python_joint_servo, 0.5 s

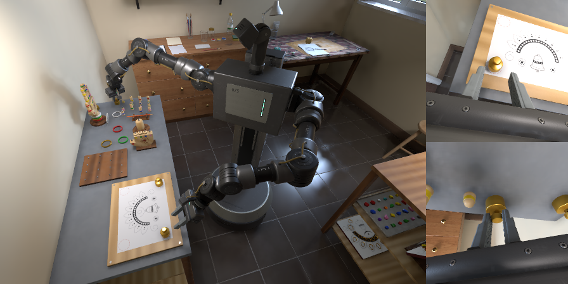R joints 19 108 -79 67 -38 9 0, 83 -935 43, -16 -42 -89, 93 -36 0, 19. L joints 88 7 -95 74 -41 -12 -77, 689 -80 101, 47 -53 -71, -75 -66 0, 42. Torso joints 656. Base. Camera 977 189 883, -66 -28 -70, -41 91 1
right.servo_j([0.339, 1.878, -1.385, 1.165, -0.656, 0.158, 0.004])
right.gripper.move(0.019)
left.servo_j([1.543, 0.130, -1.662, 1.285, -0.714, -0.216, -1.349])
left.gripper.move(0.042)
torso.move(0.656)
base.move(0.000, 0.000, 0.000)

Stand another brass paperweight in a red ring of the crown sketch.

right.servo_j([0.290, 2.034, -1.247, 1.250, -0.757, 0.224, -0.053])
right.gripper.move(0.000)
left.servo_j([1.543, 0.130, -1.662, 1.284, -0.713, -0.215, -1.350])
